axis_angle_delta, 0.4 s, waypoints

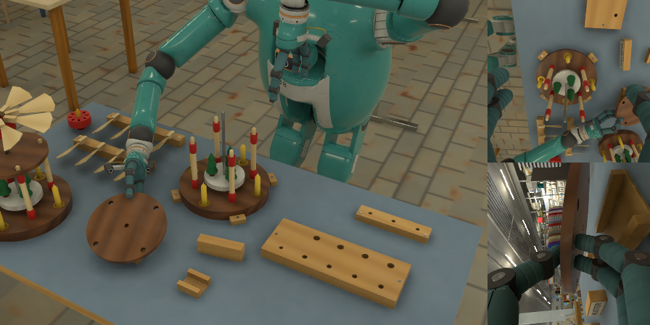R 687 -161 843, 83 56 -7, -6 -4 -100, 5, tips 0 -11 143, 12 12 145, -12 11 144. L 449 128 1133, 0 -4 -100, 100 5 0, 115, tips 0 67 146, 12 -66 147, -12 -65 147. Base. Camera 1420 624 1709, -68 -43 -59, -53 85 0

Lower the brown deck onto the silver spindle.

right position: 0.0 0.0 2.3; rotation: 0.53 -0.85 0.00 7.4; gripper: 0.0; thumb: 0.0 1.9 -1.0; index: 0.0 -1.4 -0.6; middle: 0.0 -1.3 -0.5
left position: 0.0 0.0 0.0; gripper: 11.5; thumb: 0.0 0.0 0.0; middle: 0.0 0.0 0.0
base: 0.0 0.0 0.0
